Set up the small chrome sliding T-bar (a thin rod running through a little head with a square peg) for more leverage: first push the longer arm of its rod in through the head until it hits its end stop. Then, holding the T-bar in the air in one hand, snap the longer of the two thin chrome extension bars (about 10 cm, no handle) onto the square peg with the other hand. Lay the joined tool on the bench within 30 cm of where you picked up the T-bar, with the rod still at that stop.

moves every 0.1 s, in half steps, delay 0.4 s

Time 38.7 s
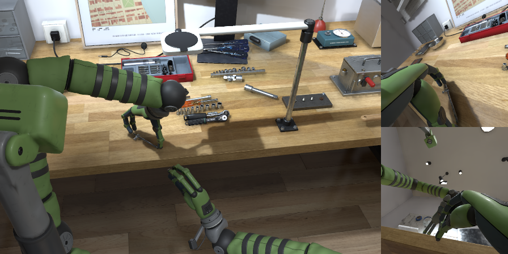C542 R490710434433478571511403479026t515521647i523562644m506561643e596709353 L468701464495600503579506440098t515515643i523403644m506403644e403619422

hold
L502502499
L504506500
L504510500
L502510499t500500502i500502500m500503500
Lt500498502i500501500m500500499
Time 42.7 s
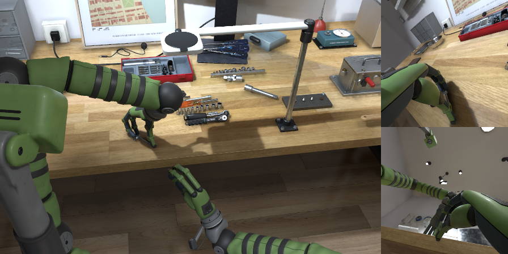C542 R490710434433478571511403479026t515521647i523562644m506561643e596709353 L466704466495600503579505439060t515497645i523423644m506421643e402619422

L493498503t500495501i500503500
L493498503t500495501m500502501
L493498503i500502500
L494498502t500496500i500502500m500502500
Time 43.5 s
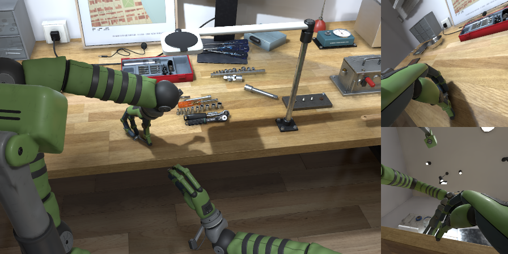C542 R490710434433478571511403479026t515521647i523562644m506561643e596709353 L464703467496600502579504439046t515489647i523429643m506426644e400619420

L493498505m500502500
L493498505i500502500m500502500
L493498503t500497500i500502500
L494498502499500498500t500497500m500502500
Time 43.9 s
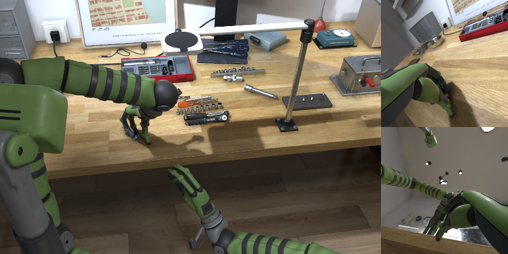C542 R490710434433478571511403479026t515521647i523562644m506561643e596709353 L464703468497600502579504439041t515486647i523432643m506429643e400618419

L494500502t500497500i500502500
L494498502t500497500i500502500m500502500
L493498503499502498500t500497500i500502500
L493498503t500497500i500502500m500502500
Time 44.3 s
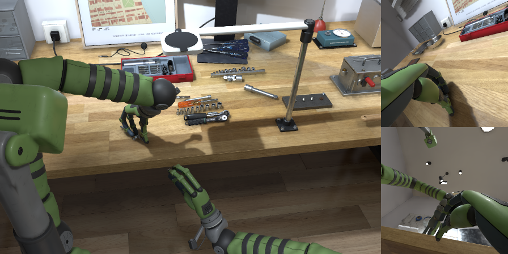C542 R490710434433478571511403479026t515521647i523562644m506561643e596709353 L463703469497600502579503439035t515483647i523434643m506431643e399618418

L493498503499502498500t500497500i500503500m500502500
hold
Lm500502500
Lt500498500
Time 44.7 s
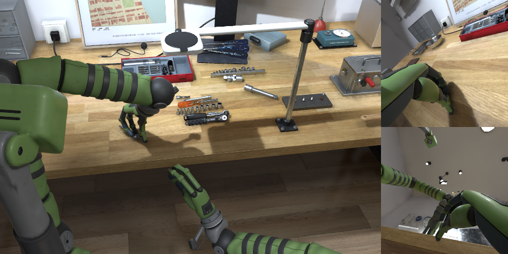C542 R490710434433478571511403479026t515521647i523562644m506561643e596709353 L462703469498600501579502438030t515480647i523437643m506434643e399618417

Li500502500m500502500
Lt500498500
Lt500498500
Lt500497500i500502499m500501500
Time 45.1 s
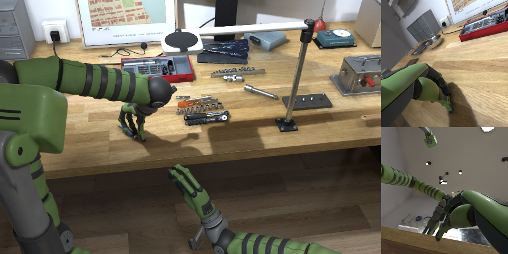C542 R490710434433478571511403479026t515521647i523562644m506561643e596709353 L461703470499600501578501438026t515478647i523439643m506436643e398617416

Lm500502500
hold
Li500502500
Lt500498500
hold
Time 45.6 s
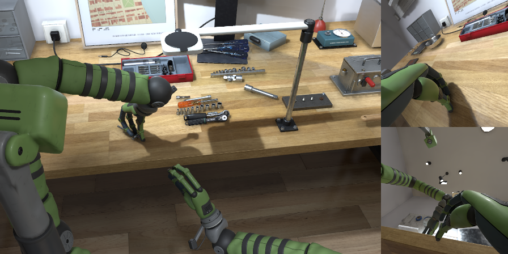C542 R490710434433478571510403479026t515521647i523562644m506561643e596709353 L461703470499600501578501438022t515476647i523440643m506438643e398617416

Li499502500m500501500
Lt500498500
Lm500501500
Lm501501500
Lt500498500i500502500
Lm500501500
Lt500497499i500502499m500502499
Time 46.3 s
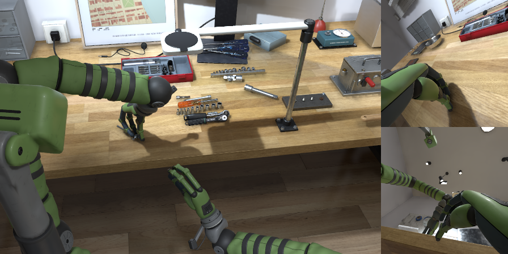C542 R490710434433478571511403479026t515521647i523562644m506561643e596709353 L461703470499600501578501438018t515474647i522443643m506440643e398617416

Lt500497500
Lt500496500i500502500m500502500
Li500503500m500502500
Lm500502500
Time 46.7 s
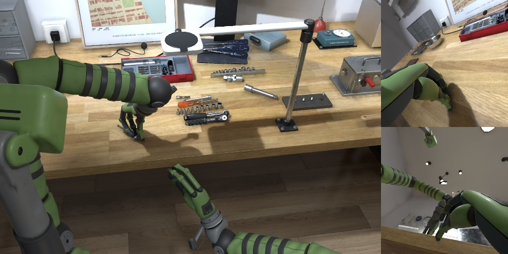C542 R490710434433478571510403479026t515521647i523562644m506561643e596709353 L461703470499600501578501438016t515473647i523444643m506441643e398617416

Lt501496500m500502500
hold
Lm500502499
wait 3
Lm500502500
Lt500498500i500501500m500501500
Lt500501500i500499500m500499500
hold
L500496500t500502500i500498500m500498500
L499482498t500503500i500497500m500497500
L499462498t500499500i500501500m500501500
L496458500500508500500t500499500i500501500
L493468503497522499500t500501500i500501500
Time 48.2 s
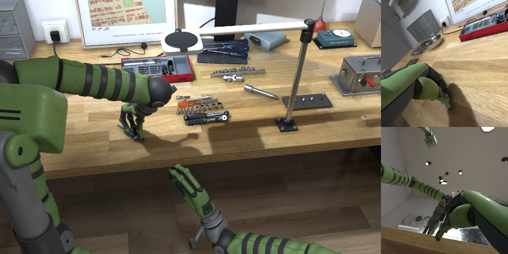C542 R490710434433478571511403479026t515521647i523562644m506561643e596709353 L461703470499600501578501438014t515472647i523444643m506442643e398617416

L489484506497536499500i500499500
L486494509497544499500
L486498509498546501500
L486498509498546501500
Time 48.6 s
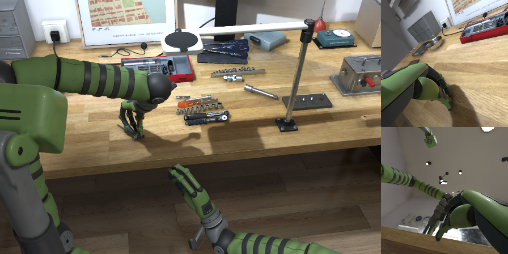C542 R490710434433478571511403479026t515521647i523562644m506561643e596709353 L461699470499600501578501437015t515473647i523444643m506442643e398617414

L486498508497546499500
L486498508497546499500
L486498509497546499500
L486500509497546499500
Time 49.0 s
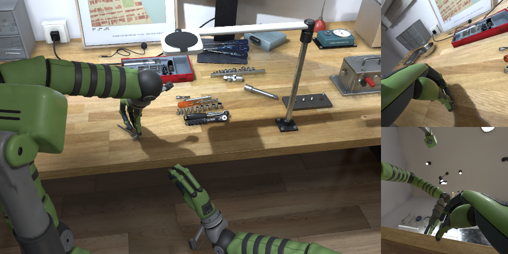C542 R490710434433478571511403479026t515521647i523562644m506561643e596709353 L459697471499600499560500420017t515475647i523443643m506443643e394614403

L486498509497546499500
L486498509497548499500
L486498508497548499500
L488498509497546499500e495496465
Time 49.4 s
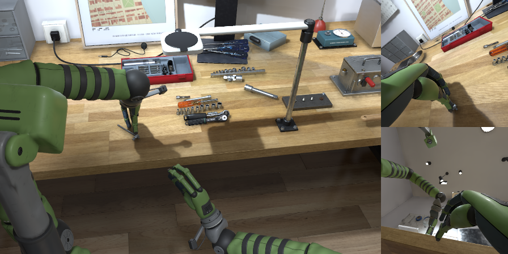C542 R490710434433478571511403479026t515521647i523562644m506561643e596709353 L458698473499600498541498409017t515475647i523443643m506443643e393612396

L488498509497546499500
L486500509497546499500
L486500509497548499500
L486500509497546499500
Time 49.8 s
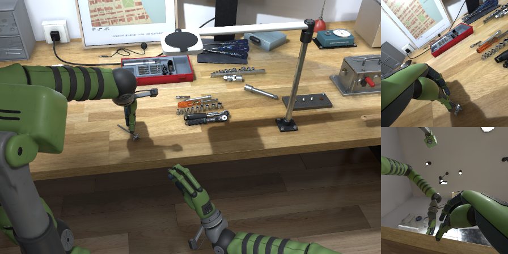C542 R490710434433478571511403479026t515521647i523562644m506561643e596709353 L455698474498600496513496401017t515475647i523443643m506443643e391611388

L486498509497546499500
L486498509498546501500
L486498509497548499500
L488498509497548499500
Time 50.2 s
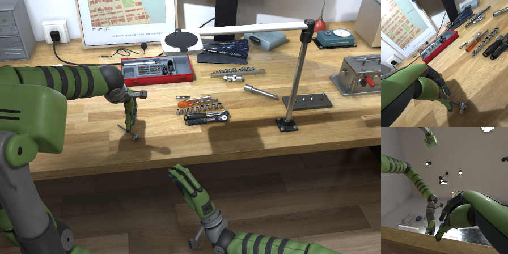C542 R490710434433478571510403479026t515521647i523562644m506561643e596709353 L454698476498600494491494401017t515475647i523443643m506443643e390611385

L486498509497546499500
L488498507497546499500
L489500506500538500500
L493498505500524500500
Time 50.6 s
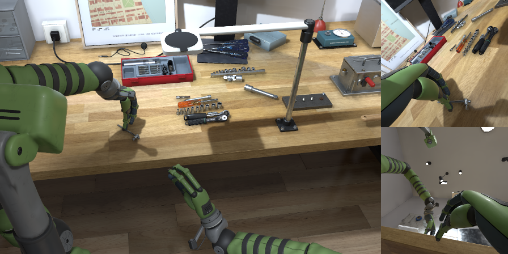C542 R490710434433478571510403479026t515521647i523562644m506561643e596709353 L451698478496600493463492408017t515475647i523443643m506443643e387612386

L496498501
hold
hold
hold
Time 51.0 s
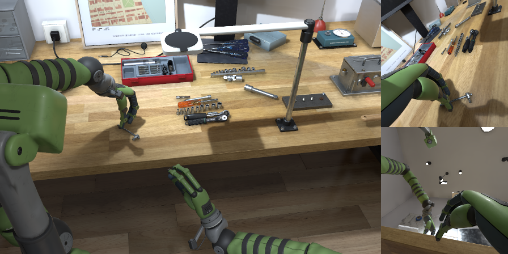C542 R490710434433478571510403479026t515521647i523562644m506561643e596709353 L450698479495600493444492418017t515475647i523443643m506443643e385613387

L499502498500502500500t500501499
L497512499500508500500t500499500i500501500
L496522501500514500500t500495500i500503499m500501500
L496530501500514500500t500498500i500501500m500500501
L496532501t500501500m500501501
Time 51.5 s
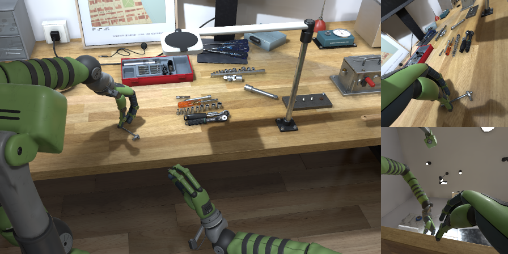C542 R490710434433478571510403479026t515521647i523562644m506561643e596709353 L449698479495600493440492421017t515475647i523443643m506443643e385613388

L497524499i500499501
hold
hold
Lt500498500i500503500m500503500
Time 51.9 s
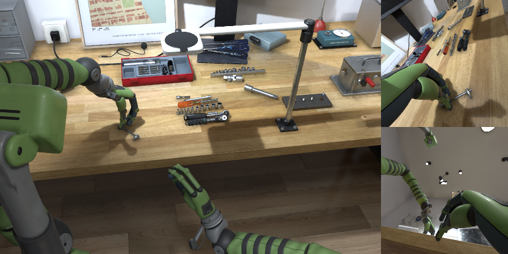C542 R490710434433478571510403479026t515521647i523562644m506561643e596709353 L449701480494600493436491424013t515472647i523445643m506443643e385613390

Lt500496500i500505500m500506500
Li500505500
Lt500496500i500505500m500506500
Li500505500m500506500
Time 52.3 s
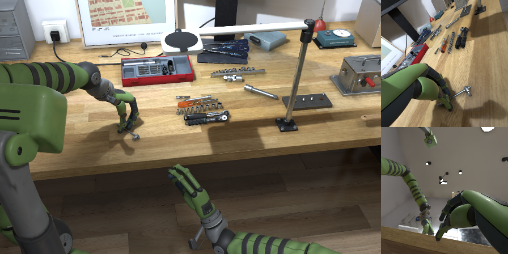C542 R490710434433478571510403479026t515521647i523562644m506561643e596709353 L449704480494600494434492425015t515474647i523444644m506444644e385613391

Lt500497500i500505500
Lt500501499i500501499m500501499
Lt500496500i499502499
Lt500494500m500501499
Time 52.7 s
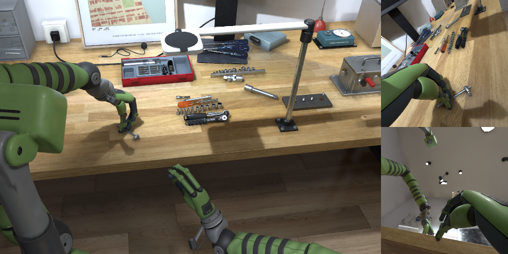C542 R490710434433478571510403479026t515521647i523562644m506561643e596709353 L449704480494600494434491425004t515470647i523450644m506451644e385613391

Lt500493500i499503499m500502499
hold
Lm500502499
hold
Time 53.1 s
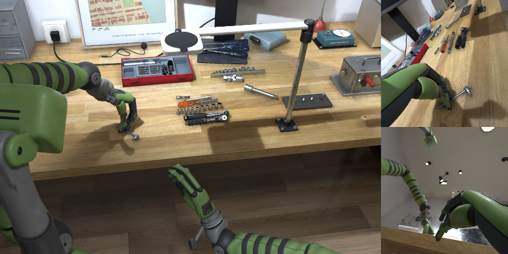C542 R490710434433478571510403479026t515521647i523562644m506561643e596709353 L449704480494600494434491425002t515470646i523453644m506453644e385613391

hold
L515498484500504500500
L528500468500508500500
L542500454500512500500
L545498449500514500500
L547498448500514500500
L545500449500514500500
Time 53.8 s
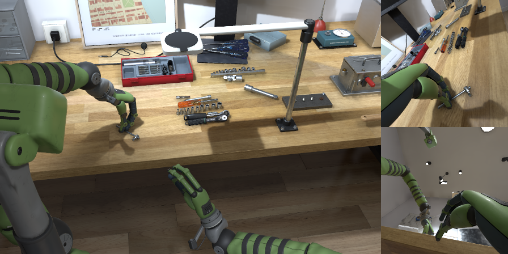C542 R490710434433478571510403479026t515521647i523562644m506561643e596709353 L450704479494600494434491426001t515469646i523453644m506454643e385613390

L547500448500514500500
L547500448500514500500
L547500448500516500500
L545498449500514500500
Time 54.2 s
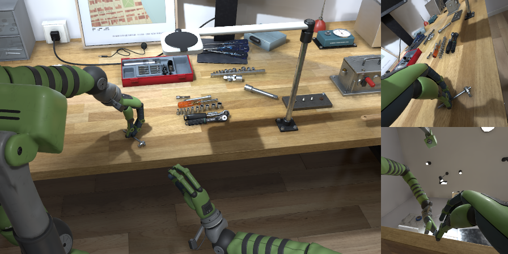C542 R490710434433478571510403479026t515521647i523562644m506561643e596709353 L456704472494600494429491430001t515469646i523453644m506454643e384613389

L543498450499510498500
L537500452
L535500452
L532500456
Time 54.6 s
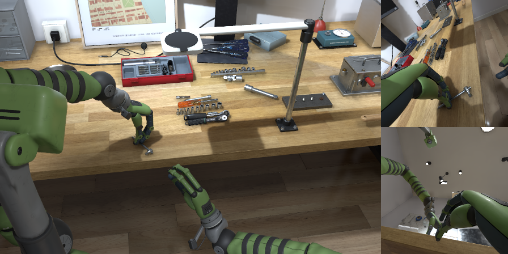C542 R490710434433478571511403479026t515521647i523562644m506561643e596709353 L463704464493600495424491436001t515469646i523453643m506454643e384613388

L522498468
L513498482t501495500m500503499
hold
L501500497
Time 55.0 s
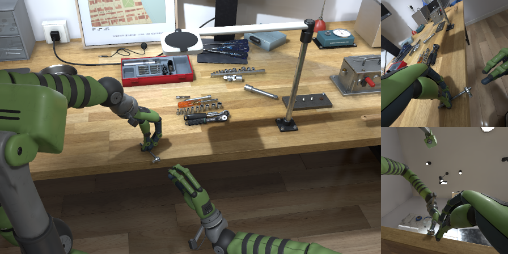C542 R490710434433478571511403479026t515521647i523562644m506561643e596709353 L470704457493600495421491439000t515469646i522454643m506454643e384613388

Lt501494500m499504499
hold
R497498499498500501500
R494498502491498510500
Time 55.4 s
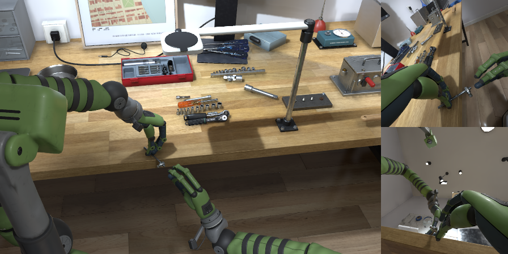C542 R490710434433478571511403479026t515521647i523562644m506561643e596709353 L473704453493600495421491439000t515469646i522454643m506454644e385613387

R491498505484498519500
R488498509478496527500
R486498508475496531500
R484496508474496533500
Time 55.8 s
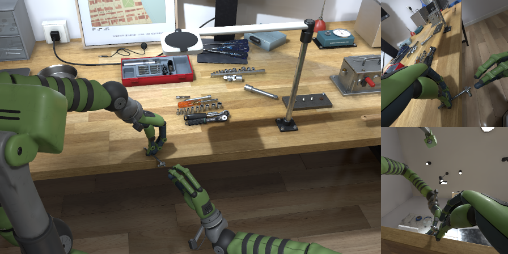C542 R490710434433478571511403480026t515521647i523562644m506561643e596709353 L473704453493600495421492439000t515469646i522454643m506454644e385613387

R484496508474496533500
R484496508474496533500
R485498510475496531500 Lt500493500m500504498
R483496513483498522500
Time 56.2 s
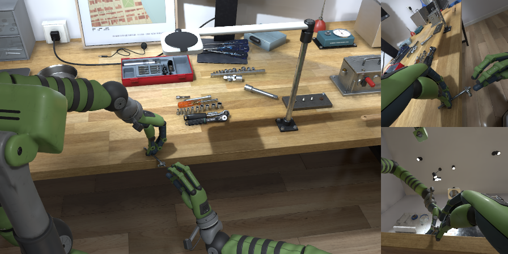C542 R488710435434477572523403490026t515521647i523562644m506561643e595714354 L473704453493600495421492439000t515469646i522454643m506454644e385613387

R481494518490498512500
R480492520
R482492520
R486492514
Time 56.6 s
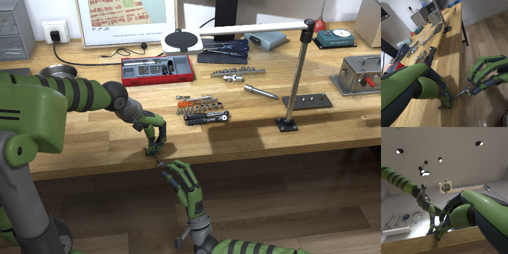C542 R486710437437476574540408504026t515521647i523562644m506561643e593721357 L473704453493600495421492439000t515468647i522454643m506454644e385613387

hold
hold
Rt500503500i500497500m500498500
Rt500505500i500495500m500495500 Li500501500m500505497
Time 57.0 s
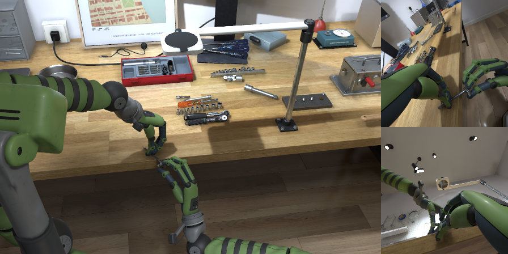C542 R483709440438476574545411509026t515521647i523562644m506561643e590724360 L473704453493600495421492439000t515468647i522454643m506454644e385613387

Ri500495500
Rt500505500i500495500m500495500
Rt500504500i500495500m500495500
Rt500504500i500499500m500495500
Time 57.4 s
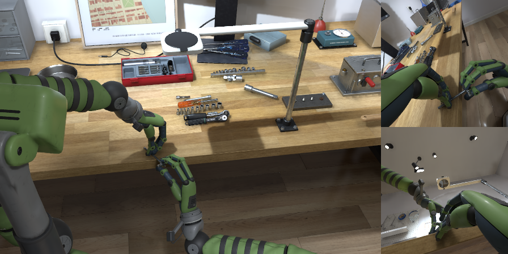C542 R482708441438476574545411509023t515522647i523560644m506560644e589724361 L473704453493600495421491439000t515468647i522454643m506454644e385613387

Rt500504500m500501500
Rt500499500i500498499m500499500
Rt500504500i499493498m500498499
Rt500510500i498490497m500495498
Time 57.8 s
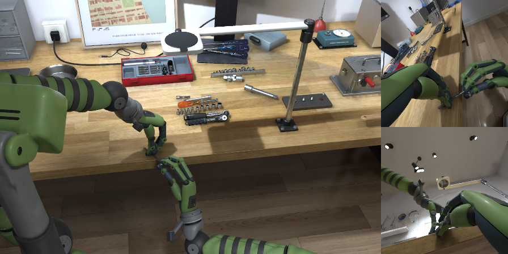C542 R482708441438476574545411509012t515528647i523555644m506554644e589724361 L473704453493600495421492439000t515469647i523455643m506455644e385613387

Ri498492497
Rt501510499i499492497
hold
hold
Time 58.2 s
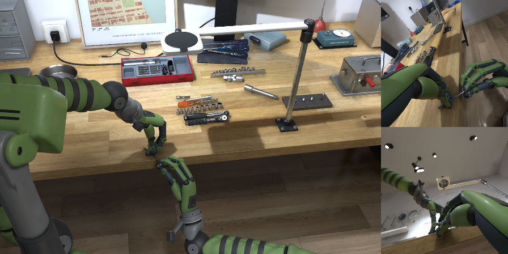C542 R482708441438476574545411509010t515528647i523555644m506553644e589724361 L473704453493600495421492439000t515469647i523455643m506455644e385613387

Ri498491497m500498500
hold
hold
R501500497
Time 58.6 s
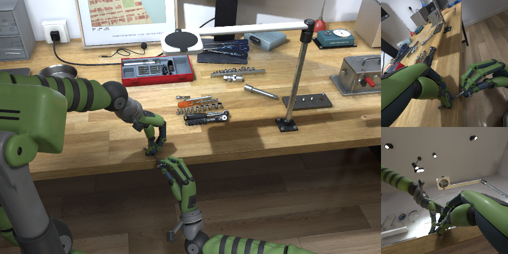C542 R482708441438476574545411509006t515531646i524554644m506551643e589724361 L473704453493600495421492439000t515469647i523455643m506455644e385613387

R502500495
hold
hold
R501498497t502511500i498489495
Rt502512500i497488495m500498499
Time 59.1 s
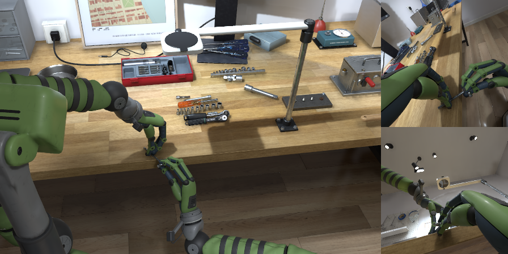C542 R482708441438476574545411509006t515531646i524554645m506550643e589724361 L473704453493600495421492439000t515469647i523455643m506455644e385613387

Rt503514499i497487494
hold
Rt503513499 Lt500495500m500504498
Lt500498500m500501499
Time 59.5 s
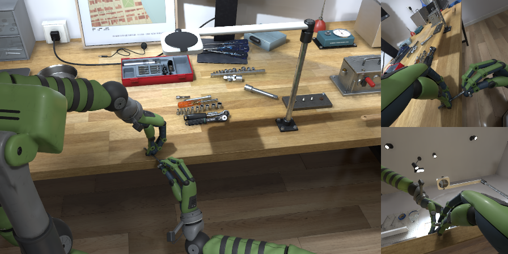C542 R482708441438476574545411509005t514532646i524554645m506550643e590724361 L473704453493600495421492439000t515469647i523455643m506455644e385613387

Rt503511500i498488495 Lt500501500i500499500m500499500
Rt503508500i498490496m500499500 Lt500501500i500498500m500498500
Lt500502500i500497500m500497500
Lt500503500i500497500m500497500
Rt502509500m500500499 Lt500505500i500496500m500496500
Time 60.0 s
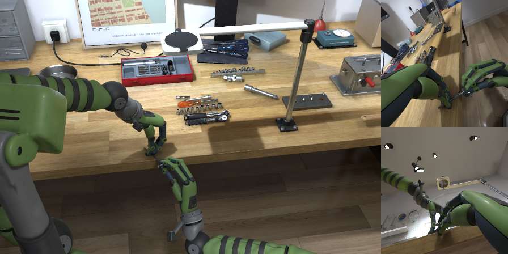C542 R482708441438476574545411509005t514532646i524554645m506550643e590724361 L473704453493600495421492439000t515469647i523455643m506454644e385613387

Lt500505500
hold
Lt500503500
L499496498t500504500i500495500m500496500
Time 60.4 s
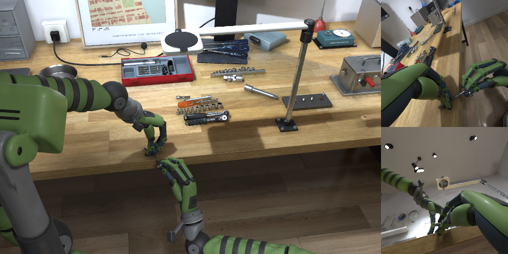C542 R483708441438476574545411509005t515531646i524554645m506550643e590724361 L473704453493600495421491439006t515472647i522451643m506451644e385613387

L499490498t500505500i500494500m500494500
L501480502t500505500
Rt503509499m500500501 L498458518500496500500t500501500
L494440541502490499500t500497500
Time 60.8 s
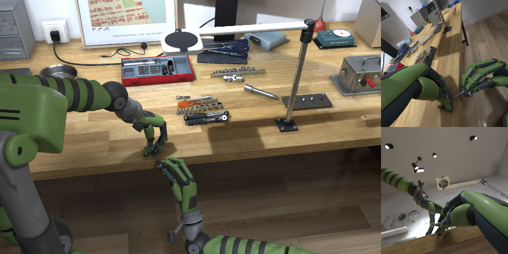C542 R482708441438476574545411509006t515531647i524554645m506550643e590724361 L473704453493600495421491439014t515477647i522448643m506448644e385613387

L491446567504476499500t500495500
R499496498 L490464587504466499500
R500484496 L490482598504458499500
R503470492 L490488602504456499500
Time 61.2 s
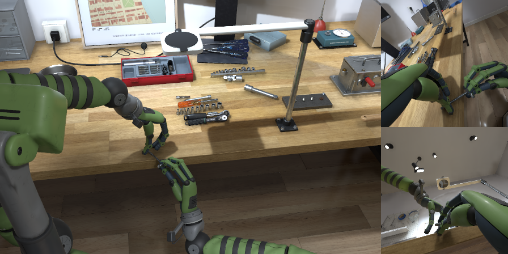C542 R482708441438476574545411509006t515531646i524554645m506550643e590724361 L473700454493600495422492439022t515480647i523443643m506443644e384613387

R508456488 L488490603506454498500
R511448485 L488490603506454498500
R514444480 L488492603507454497500
R515442477 L488492603506454498500
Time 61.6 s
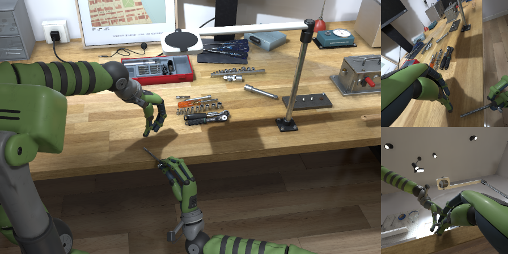C542 R483707440438476574545411508006t515531646i524554645m506550644e590723361 L471694470495600495436493423018t515476647i523443643m506443644e388613392

R516440475i497489495 L488492603507454497500
R517442477 L490492602506454498500
R513458482 L490492604506452498500
R507476489 L500492601506454498500
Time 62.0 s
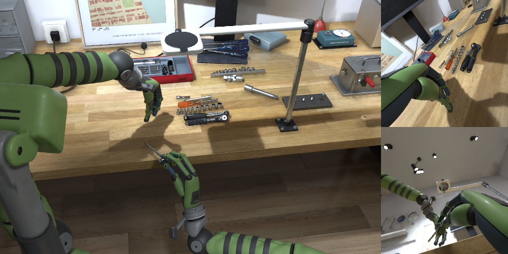C542 R484699438438476574545411509006t515531646i524554645m506550644e592718359 L470693485497600496455496411018t515476647i523443643m506443644e391613399

R502490495 L533498582504458499500
L574502560500464500500
L606506543497468499500
L623508537496470500500
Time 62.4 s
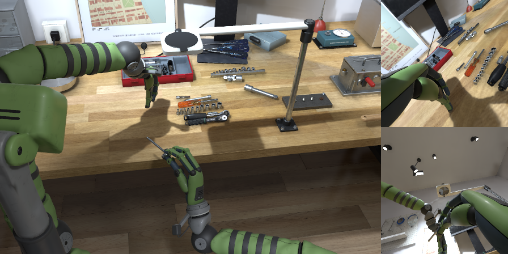C542 R487692435438476574545411509006t515531646i523554645m506550644e595712355 L468692502499600498479498402018t515476647i523443643m506443644e395616410

L628508533496470500500
L627510531494472500500
L625510532496472500500e620566579
L620512529496476500500
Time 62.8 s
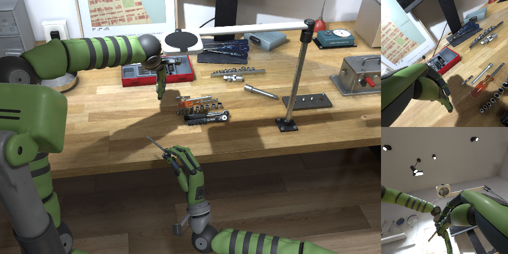C542 R487691435438476574545411509006t515531646i523554645m506550644e595711354 L479693512500600498499498400018t515476647i523443643m506443644e403620424

L609518527497482499500
L589522522
L559518514500496500500
L530510506
